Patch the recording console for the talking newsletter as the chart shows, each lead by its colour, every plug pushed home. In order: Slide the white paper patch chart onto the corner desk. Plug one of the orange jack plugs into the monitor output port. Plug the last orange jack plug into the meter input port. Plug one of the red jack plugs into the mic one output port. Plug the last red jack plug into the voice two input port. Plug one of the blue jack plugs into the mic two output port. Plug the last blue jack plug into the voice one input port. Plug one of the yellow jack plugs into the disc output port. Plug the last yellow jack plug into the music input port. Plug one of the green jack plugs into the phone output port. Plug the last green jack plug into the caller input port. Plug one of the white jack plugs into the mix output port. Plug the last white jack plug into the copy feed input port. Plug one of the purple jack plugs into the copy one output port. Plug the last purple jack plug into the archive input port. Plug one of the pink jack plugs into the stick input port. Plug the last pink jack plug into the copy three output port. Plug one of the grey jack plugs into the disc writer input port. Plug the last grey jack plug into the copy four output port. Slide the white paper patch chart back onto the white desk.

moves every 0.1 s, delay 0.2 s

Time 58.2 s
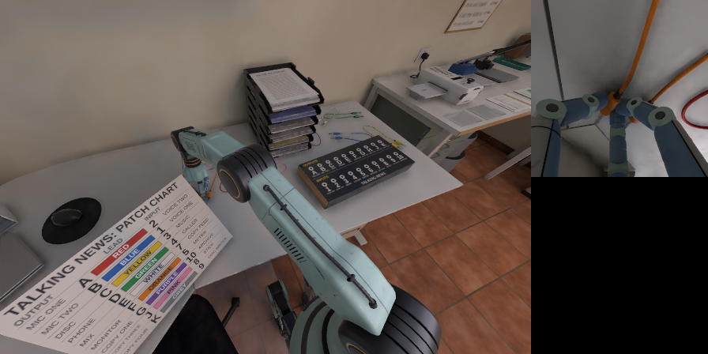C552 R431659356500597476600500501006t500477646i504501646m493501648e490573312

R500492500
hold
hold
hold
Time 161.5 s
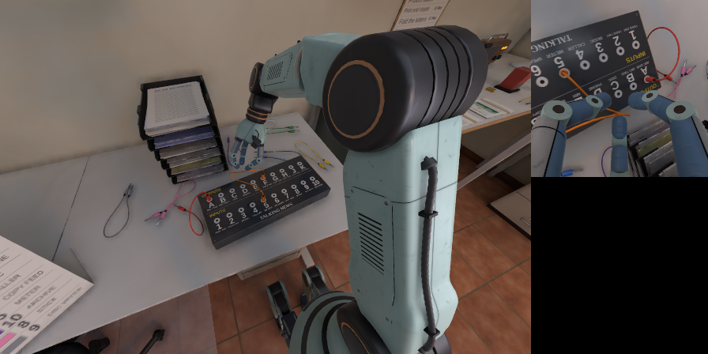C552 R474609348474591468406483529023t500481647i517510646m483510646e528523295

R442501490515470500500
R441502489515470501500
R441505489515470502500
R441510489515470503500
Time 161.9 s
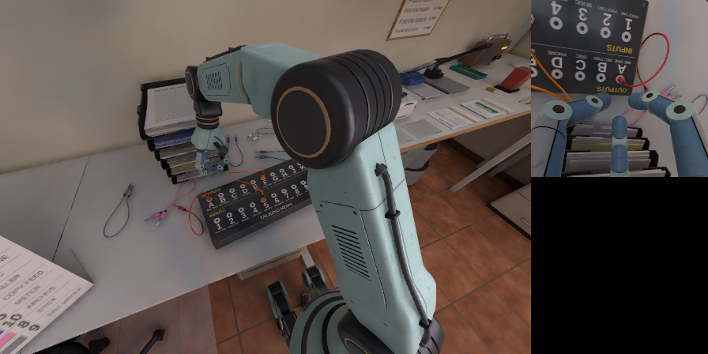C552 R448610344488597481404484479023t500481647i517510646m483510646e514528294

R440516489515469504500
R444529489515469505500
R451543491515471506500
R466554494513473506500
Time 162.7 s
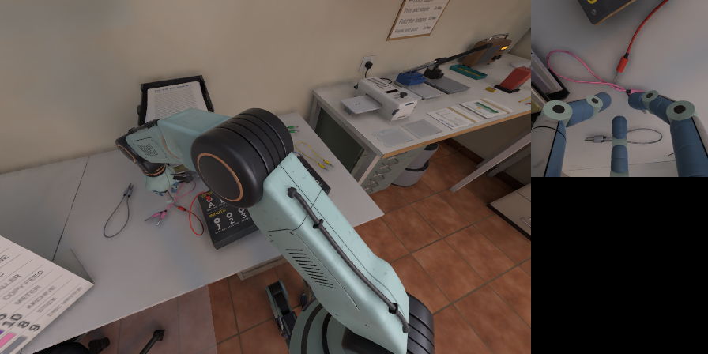C552 R411641338481598509454499411023t500481647i517510646m483510646e492543292

R502509500501499501500
hold
hold
hold
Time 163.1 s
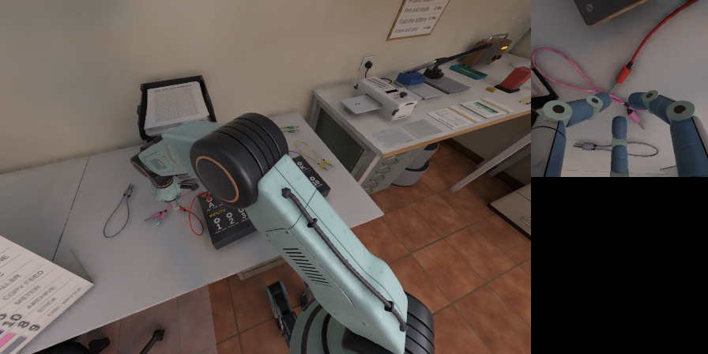C552 R411647338478597511457500410023t500481647i517510646m483510646e491544293

hold
R501500501
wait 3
Rt500489500i491495501m509495501
hold
Ri491495500m509495500
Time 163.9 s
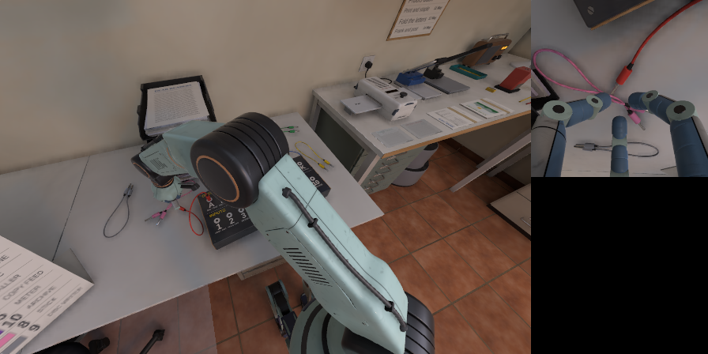C552 R411647338478597511457500410023t500481647i517510646m483510646e492544293

hold
Ri497498499m503498499
hold
hold
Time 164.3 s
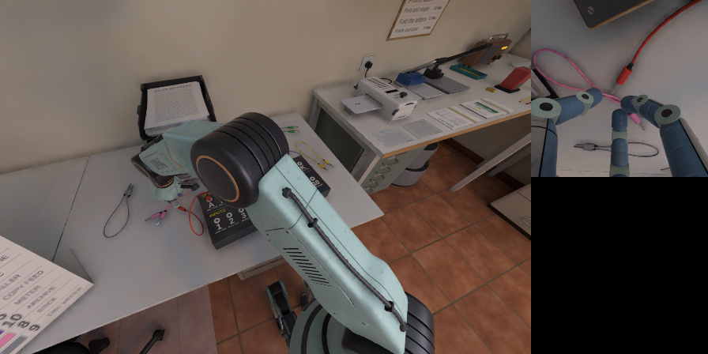C552 R411647338478597511457500410016t500470647i508505647m492505647e492544293

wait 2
R501516496500500501500
R502532492
R500538494501500502500
R498535497
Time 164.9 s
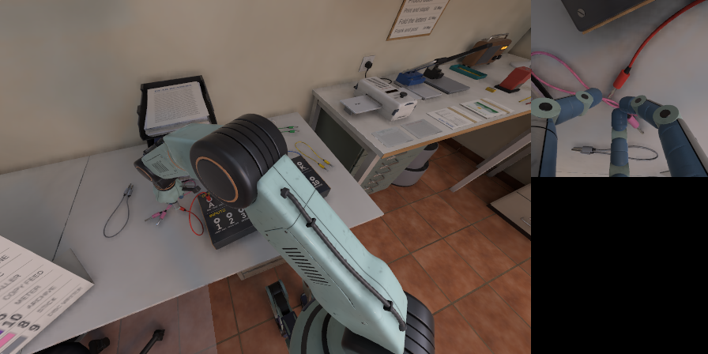C552 R412654336477597511457500410015t500470647i507504647m493504647e490546293

R498522499
R499508500
Ri501501501
Ri502502502
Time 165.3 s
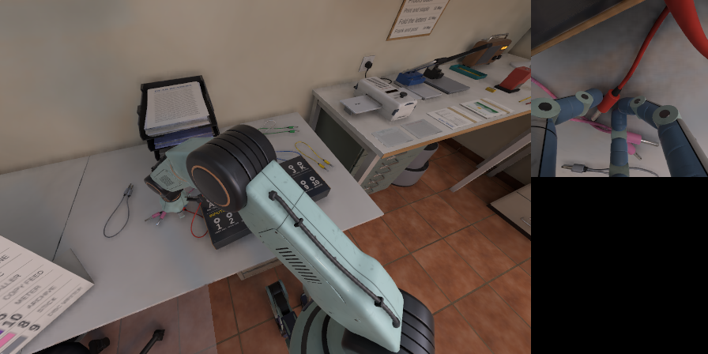C552 R411662336476596512457501410014t500470647i506503646m492504647e487550295

Ri503503503
Ri504503504
Rt500501500i502502502m502500500
R500506500t500505500i498499501m504498500
R499508500
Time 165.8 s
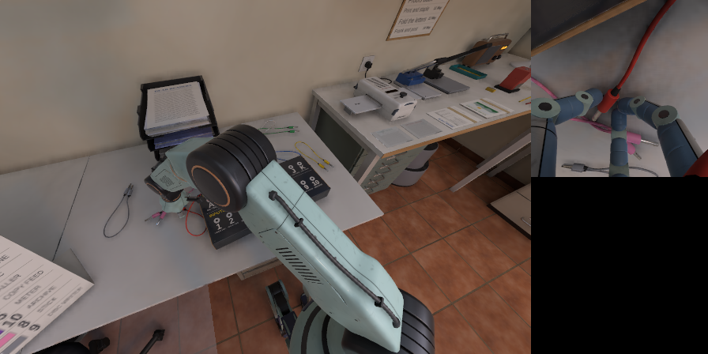C552 R411662336476596512457500410014t500470647i506503646m492504647e487550295

R499508500t500505500
Rt500506500
Rm505499498
Rt500506500
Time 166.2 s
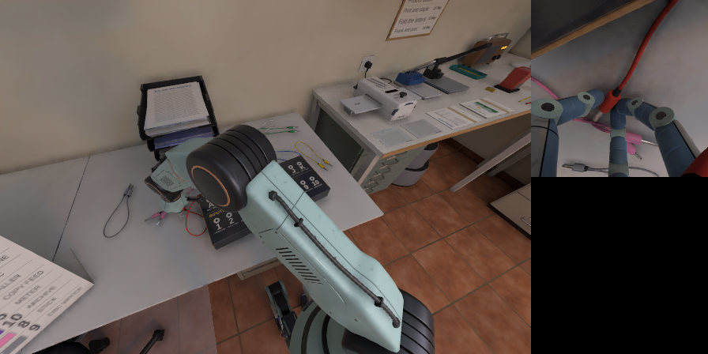C552 R411662336476596513457501410012t500472647i504502646m492503649e487550295

Rt500506499
Rt500507499
Rt500502499
Rt500509497i491495495m514494493
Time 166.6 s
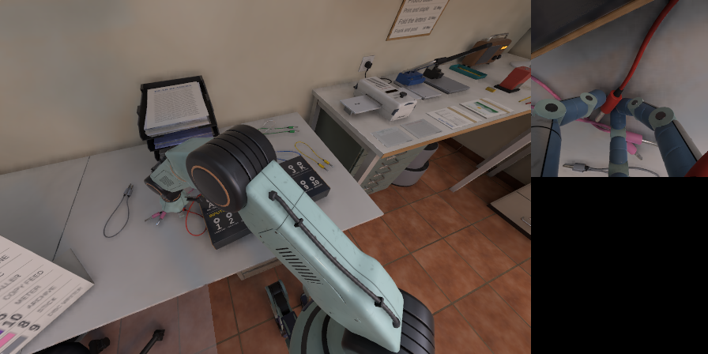C552 R411662336476596513457501410010t500475647i504502647m492503649e487550295

R499505499t500515494i484491489m521490486
R500499499t500520492i479488484m526487481
R500491499t500518492
R500484500t500515494i482490487m522489485
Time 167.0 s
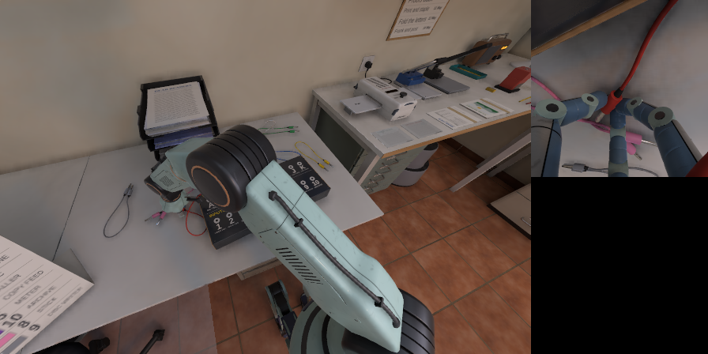C552 R411662335476596512457501410006t500477646i504501646m493502648e488550294

R500482500t500512495i485492490m519491488
R500484500m519491487
R500489500
Rt500512495
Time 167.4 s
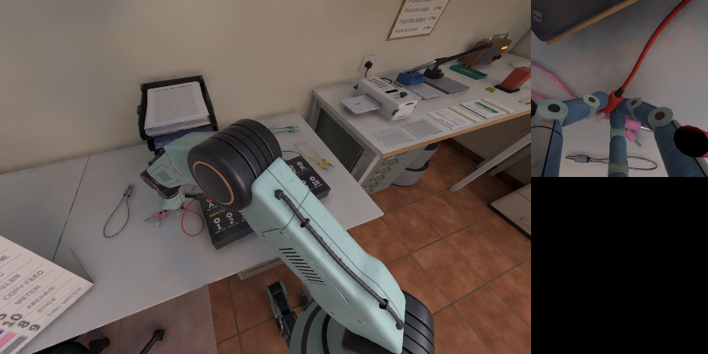C552 R411655335476596512457500410007t500478646i504502646m493502648e490546293

hold
hold
R504485499
R510469497500498499500
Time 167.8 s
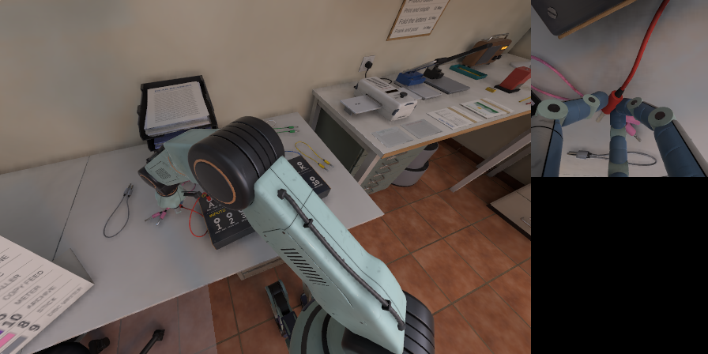C552 R411654335476596512457500410007t500478646i504502646m493502648e490546293

R522461494498493490500
R533461491497488479500t500513494i484491488m520490486
R538465490496486473500t500514493i482490486m522489484
R539470489496485471500t500516493i480489485m524488483
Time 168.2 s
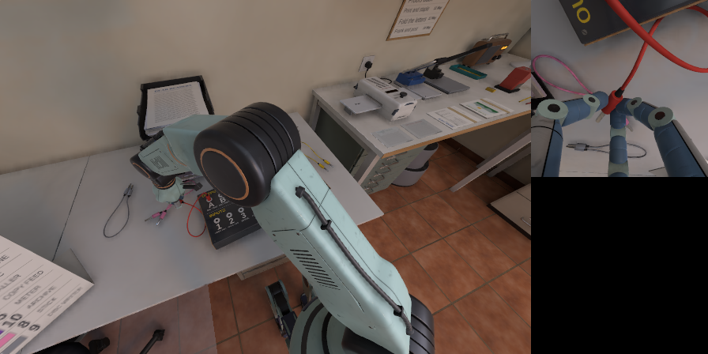C552 R420639333489599508466504406006t500478646i504502646m493502648e495538290

R538475490496485469500t500517492i479488484m525488481
R537479490497485468500
R537481489497486467500
R538483489498488467500
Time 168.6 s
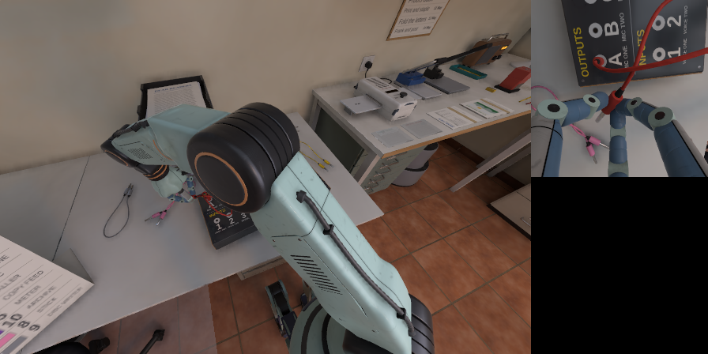C552 R439628328531595505491508401006t500478646i503501646m493502648e492539287

R541485488498489467500
R542492488498490467500
R536512489499491467500
R526533492500493470500
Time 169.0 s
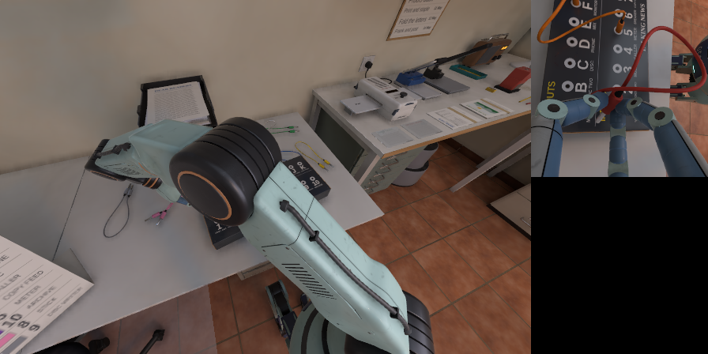C552 R457621323570571511512504401006t500478646i503501646m493501648e488542285

R514541496501495479500
R505537499501498490500
R501522499500499496500t500512495i485492490m519491488
R500508500
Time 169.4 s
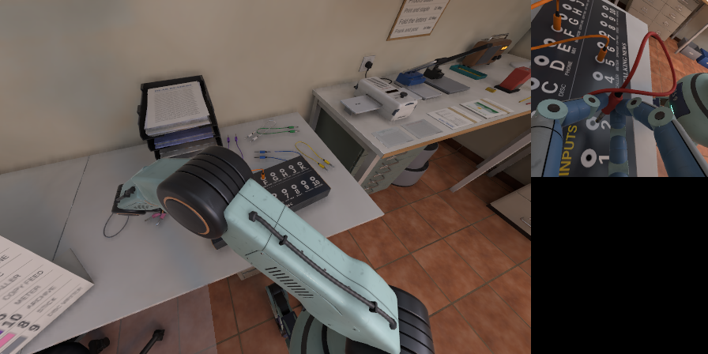C552 R465635321587546517519500402006t500478646i503501646m493501648e478556287

R500501500500500500500
hold
Ri484491489m520490487
R501502501t500513494i483491488m521490485
R502504501501500500500
